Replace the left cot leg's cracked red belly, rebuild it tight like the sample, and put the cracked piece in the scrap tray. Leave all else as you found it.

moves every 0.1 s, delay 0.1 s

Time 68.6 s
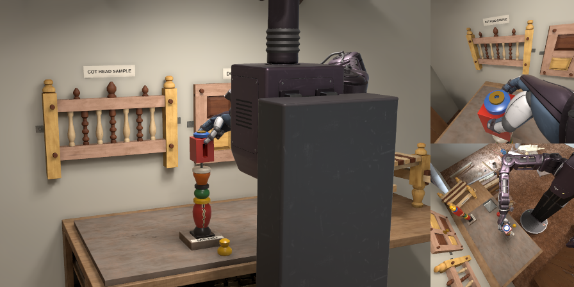C511 R493571653435571473462500593051t513508604i519572605m505572605r492534548l482534544e590519617

R499449498e504474493
R499454497e504481494
R498464497e502487496
R496476496500501500500
R492487492500503501500
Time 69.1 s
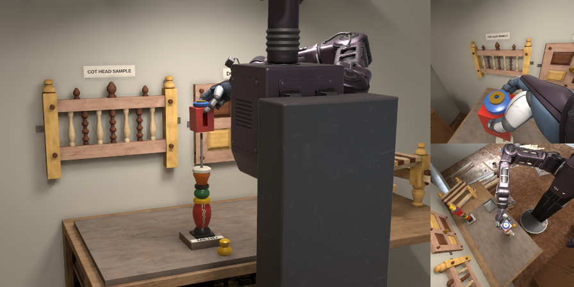C511 R493550652435571473462500593051t513508604i519572605m505572605r492534548l482534543e591509614

R487497487500505500500
R481505482500507500500
R475511477500509499500
R471517474500510500500
R469521474500512501500
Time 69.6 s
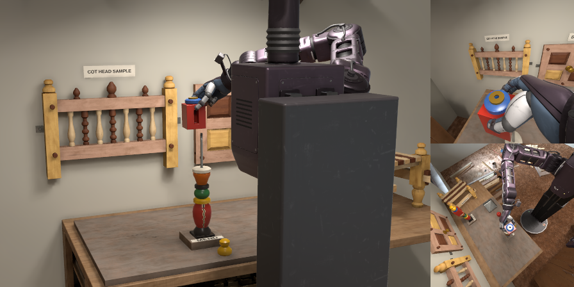C511 R485551645433571481473500596051t513508604i519572605m505572605r492534548l482534543e583507615

R469528478500512501500
R470535481500511501500e464526510
R473544487500509500500
R476549492500507500500t500516499i500492500r500501500l500501499
R480552497500506500500e470539504
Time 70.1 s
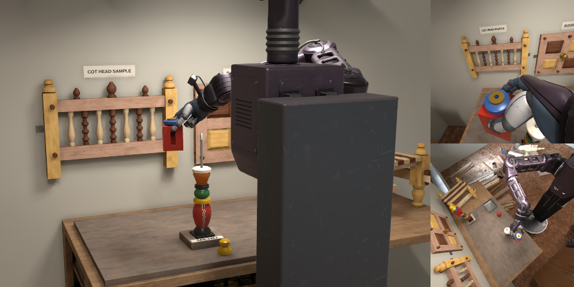C511 R470568637430571493490500600051t513508604i519572605m505572605r492534548l482534543e567521620

R483554499500505500500e474541502
R484554499501504500500
R484554499501504500500r500501499e481551495
R483555500500505500500e481557490
R484554501500505500500e481555486
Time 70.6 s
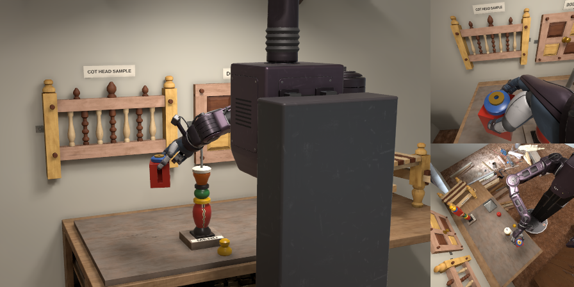C511 R462595638429571498498500600051t511508605i520571605m505572605r492536547l482535543e555545618

R485554501500504500500
R485554500501504500500e480550478
R488553500e483551474
R492552500500503500500e485546472
R497546500t503516498e488538474
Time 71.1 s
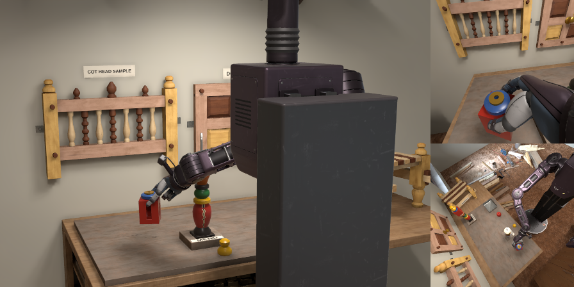C511 R455622639429571503504500600051t511508605i520571605m505572605r492536547l482535542e546569607

R499537499e490528478
R501528499
R500519499
R500512499t500508500i500496500m500496500
R500505499t499500500i500499500m500500501
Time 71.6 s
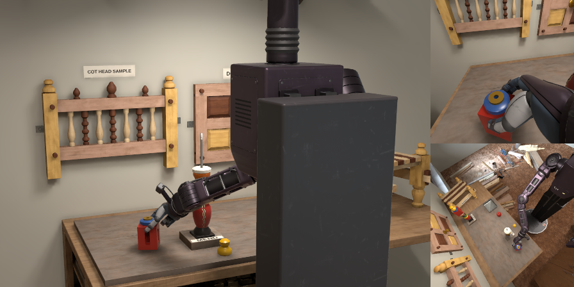C511 R454638639429571504505501600051t513508604i520571605m505572605r492536547l482535542e542578599

Rt500498500i500502500m500502500
Rt500496500i500504500m500504500
Rt500496500i500505500m500505499
Rt500496500i500503500m500503500
Rr500498502l500499501
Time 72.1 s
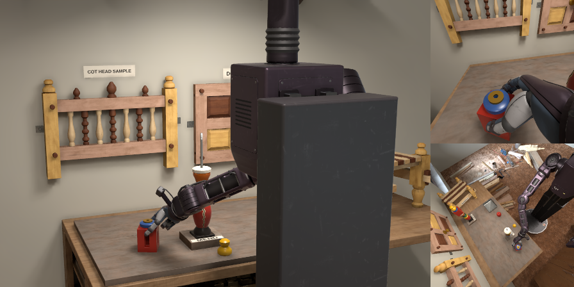C511 R454638639429571504506500600061t512503605i520576605m505577605r492536547l482535542e542578599

Rt500499500r500498505l500498504
Rr500499504l500499503
Rl501499505
Rr500501503
Rl501500503
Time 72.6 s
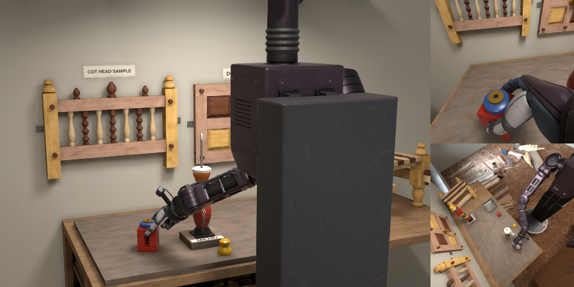C511 R454638639429571504506500600063t512501605i520577605m505577605r492534552l482533548e542578599

Rr500500503
Rl500500501
hold
hold
R500499500
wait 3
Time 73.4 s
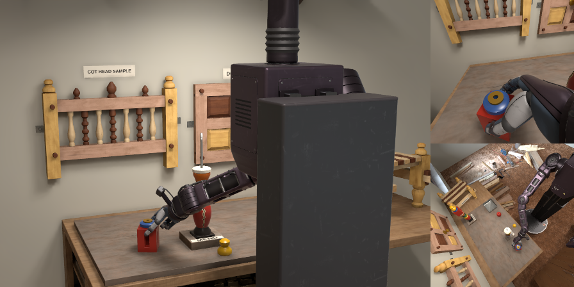C511 R454638639429571504506500600063t512501605i520577605m505577605r492534555l482533550e542578599

R505494499t500497500i500504500m500503500
R513487498
R524479496m500503500
R532474492t500501500i500499500m501500500e543489521
R539472486500499500500t500506501i500497500m500497500e549487520
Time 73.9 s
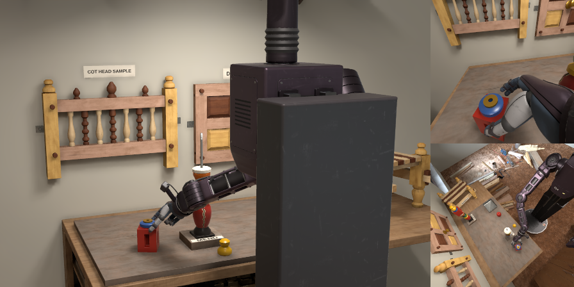C511 R461633638429571504506500600069t512498605i520580605m505580605r492534555l482533550e554575605

R543475480t500503500i500497500e551488515
R544478475500498500500t500504500e551491508
R545480473t500499500e549492504
R545481473500498500500t500499500e548491501
R545481476500498500500e547489499
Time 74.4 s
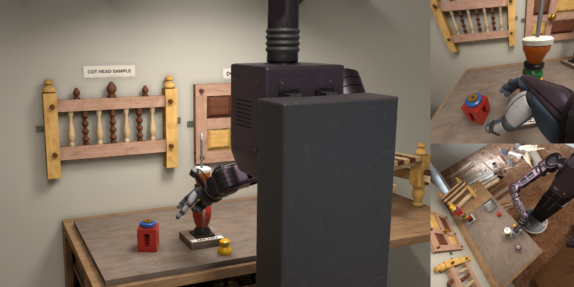C511 R482621628429571503504500600062t512502605i520577605m505577605r492534555l482533550e578571610

R541481485500497500500e544486498
R537481495e540482498
R530482510500498500500e534478500
R523482523500498500500
R514485538500498500500
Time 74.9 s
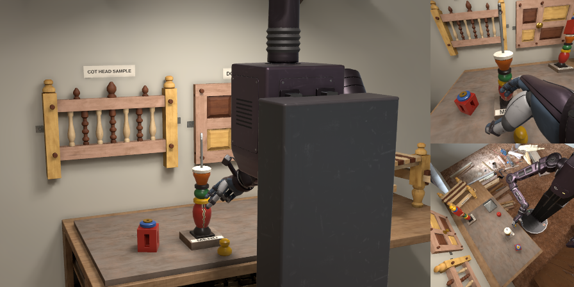C511 R501612626429570501501500600063t512502605i520577605m505577605r492534555l482533550e596561609

R507486547500498500500
R503487550500498500500
R502488546500498500500e497480508
R501491535e496483507
R500493523
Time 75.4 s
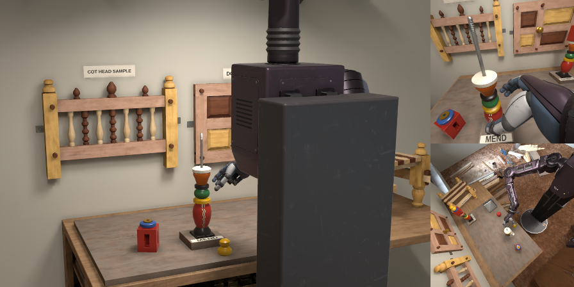C511 R504606648429570498497500600063t512502605i520577605m505577605r492534555l482533550e597552612

R499496511
hold
hold
R500500498
hold
hold
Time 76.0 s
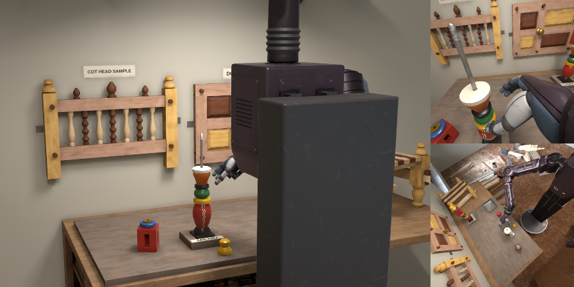C511 R504605653429570498497500600063t512502605i520577605m505577605r492534555l482533550e596551613

hold
R499500498
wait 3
R494505498
R488511498
R480519498
R476522499t500503500i500496500m500496500
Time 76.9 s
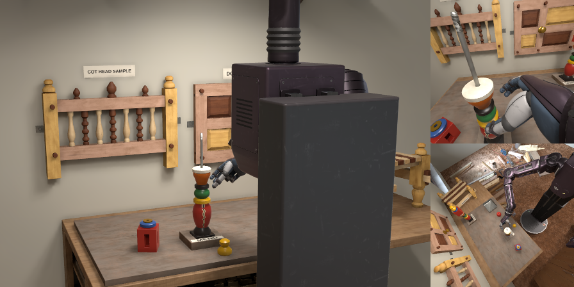C511 R500609652429570498497500600063t512502605i520577605m505577605r492534555l482533550e592555613

R478521498
R484515498t500503500
R492507499t500503500m500498500
R497502499t500501500m500499500
Rt500503500i500498500m500498500
